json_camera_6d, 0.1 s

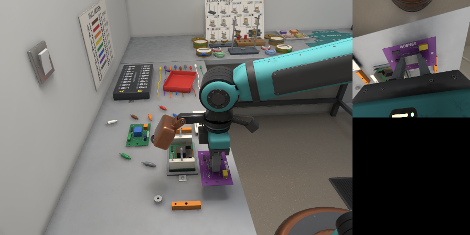R 105 121 686, 4 83 56, 2 56 -83, 31. Base. Camera 1372, -4 -83 -56
{"arm": {"position": [0.105, 0.121, 0.686], "rotation": [0.999, -0.045, -0.004, 0.022, 0.562, -0.827], "gripper": 0.031}, "base": [0.000, 0.000, 0.000]}

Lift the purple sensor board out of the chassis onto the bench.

{"arm": {"position": [0.125, 0.176, 0.700], "rotation": [0.999, -0.043, -0.003, 0.022, 0.559, -0.829], "gripper": 0.021}, "base": [0.000, 0.000, 0.000]}
